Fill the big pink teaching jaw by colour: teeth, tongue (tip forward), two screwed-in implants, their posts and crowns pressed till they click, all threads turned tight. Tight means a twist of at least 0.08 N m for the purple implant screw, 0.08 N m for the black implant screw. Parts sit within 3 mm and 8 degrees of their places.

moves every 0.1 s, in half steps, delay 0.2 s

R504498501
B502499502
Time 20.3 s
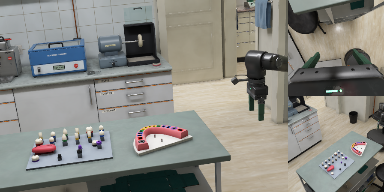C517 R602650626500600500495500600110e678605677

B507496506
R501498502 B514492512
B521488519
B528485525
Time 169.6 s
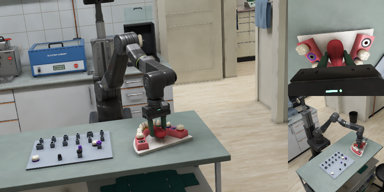C517 R498663625500600500412500453047e469577709

R498506501
R499508502
R499508502
R499506502
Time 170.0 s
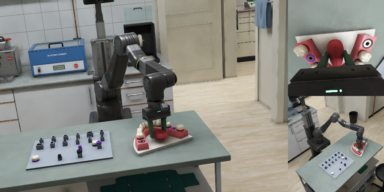C517 R498665625500600500412500453047e469578708

R498506501
R498504501
R498502501
R497500503500500500510
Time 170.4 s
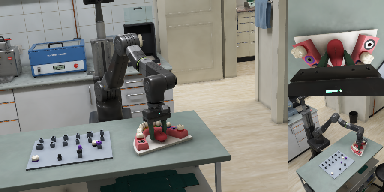C517 R498667625500600500412500453047e469578708

R497498503500500500509
hold
hold
hold
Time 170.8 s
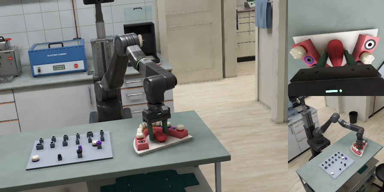C517 R498667625500600500412500453056e469578708

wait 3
R499482502
R499462502
R499440502
R498430501
R492438500500498500500
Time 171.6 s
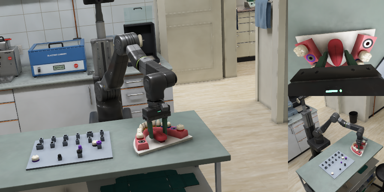C517 R498661625500600500412500453056e469576709

R482456499500492500481
R459478498500482500500
R435492495500474500500
R417500492500466500500
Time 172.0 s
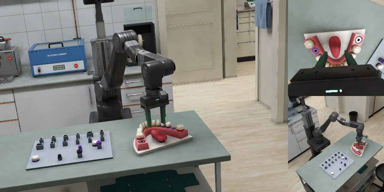C517 R496650624500600500414500449056e466574711

R411502492500462500500
R408502493500462500500
R409502491500462500500
R409502491500462500500
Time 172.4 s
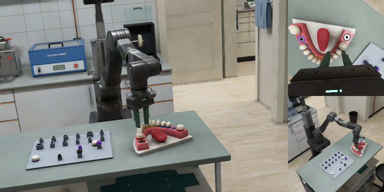C517 R478650622500600500430500428037e457571711

R409500491500462500500
R409502491499462502500
R411504492499462502500
R414510493500462500500
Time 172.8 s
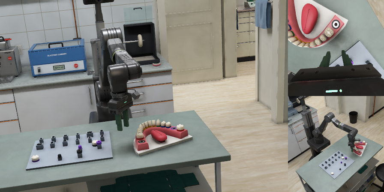C517 R458651620500600500454501411037e448569709

R421516493500464500500
R439524494500470500500
R461528499499478502500
R479524500499488502500
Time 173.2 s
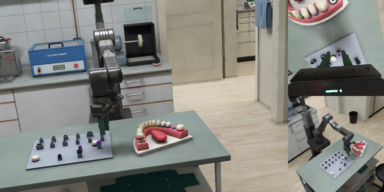C517 R440654618500600501480501402037e441570707

R491518502
hold
R501502502
hold
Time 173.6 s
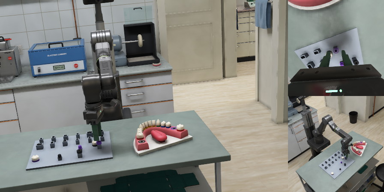C517 R435659618500600501488501401037e440571705

hold
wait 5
R502506501
R502512501
R501518502
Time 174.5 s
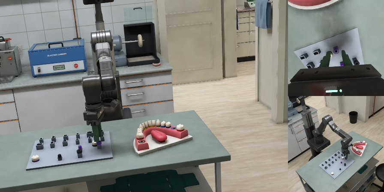C517 R436659618500600500488500401037e440572705

R499518502
R499514502
R499508502
hold
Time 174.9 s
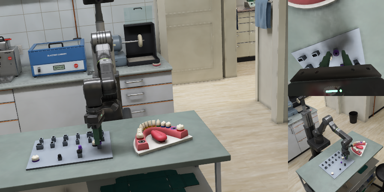C517 R436663617500600501488501401037e440573704

R499500502
R499500502498500499463
hold
R499498502500500500500
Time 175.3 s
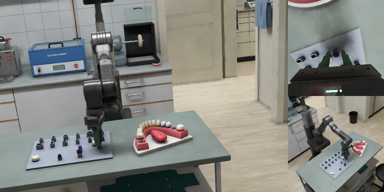C517 R436664617500600500488500401037e440573704

hold
hold
hold
R501494502
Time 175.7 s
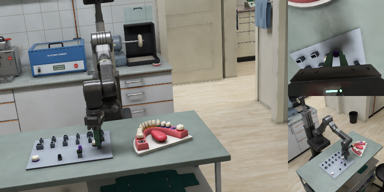C517 R436664617500600500488500401020e440573704

R501482502
R501466502
R503442503
R511424503
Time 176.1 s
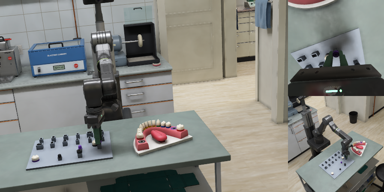C517 R436661618500600500488500401020e440572705

R537424509
R562432515500502500500
R583454521
R595476524
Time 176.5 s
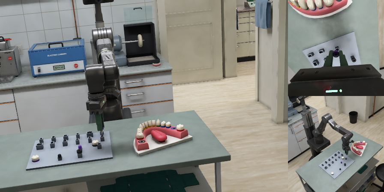C517 R444645619500600500487500401020e443568710

R601492524
R601498524501502498500
R599500524
R599498524500502500500
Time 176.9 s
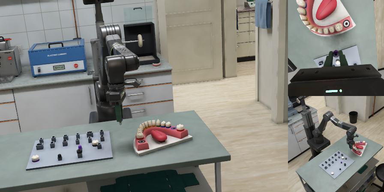C517 R466642624500600500486500401020e452567714

R601498524500502500500
R601500524
R599500526
R599500526501502498500
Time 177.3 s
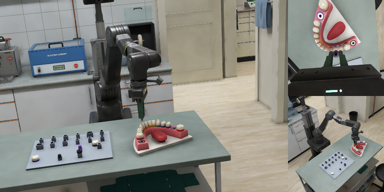C517 R488642629499600500485500401020e462568716

R596502523
R590510521
R570522519
R546534514
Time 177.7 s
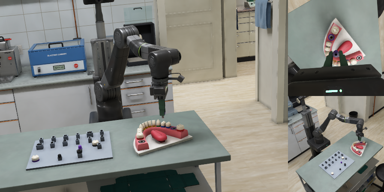C517 R510644634500600500484500401020e471572717

R521540506
R506540502
R498528501
R495518503
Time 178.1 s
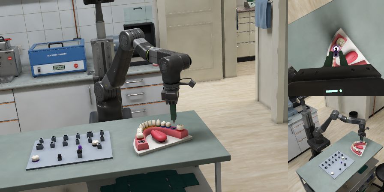C517 R517652635500600501484501401020e476575716

hold
R498500501
hold
hold
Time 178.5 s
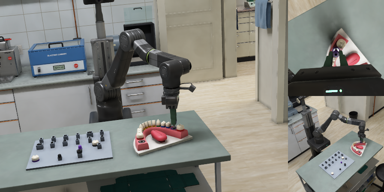C517 R516655635500600501484501401020e476575716

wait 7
R496498501
R496500501
R495504503
R497508503
R498508501
R498508501
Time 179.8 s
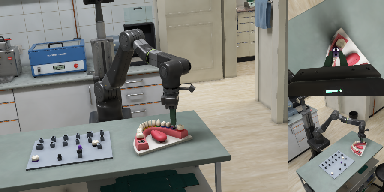C517 R516656636500600501484501401020e476575716

R498508501
R498508501
R498506501
hold
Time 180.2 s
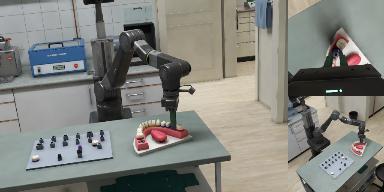C517 R516658635500600501484501401020e476575715

hold
R498500501499502502507
R498500501499510502500
R498500501500540500500
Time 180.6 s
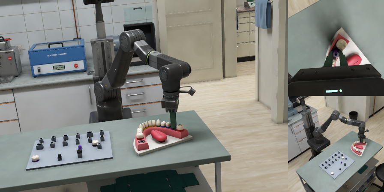C517 R516659635500600500484500401020e476576715

R498500501500574500500
R499498502498596499500
R499498502498604499500
R498498501500600500500
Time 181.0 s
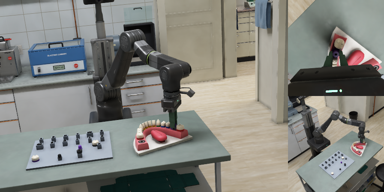C517 R516659636500600501447500415020e476575715

R498498501500588500510
R498498501500552500506
R498498501500510500500
R498498501498464499500
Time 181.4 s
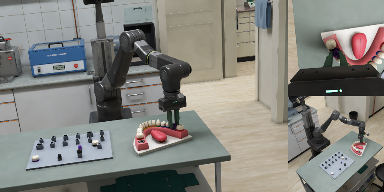C517 R516659636500600500405500468020e476576715

R498498501498426499500
R498498501500402500500
R498498501500394500500
R498498501500400500500
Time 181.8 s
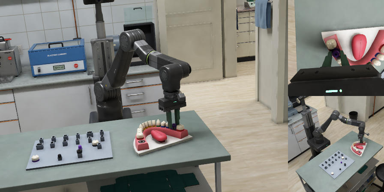C517 R516659636500600500422500437026e476575716

R498498501500414500491
R499498502500448500500
R499498502500490500500
R499498502500538500500
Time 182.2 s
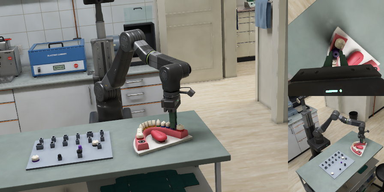C517 R516659635500600500480500402020e476575715

R499498502500576500500
R498498501500596500500
R498498501500604500500
R498498501500600500500
